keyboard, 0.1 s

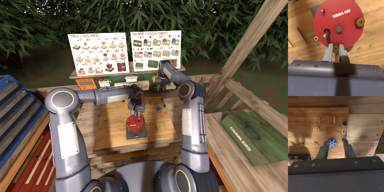R 145 539 626, 1 100 0, 98 0 22, 38. L -48 585 402, -1 100 0, -97 -1 26, 16. Base. Camera 723, 0 70 71, 100 0 0

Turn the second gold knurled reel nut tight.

L> q3 z15
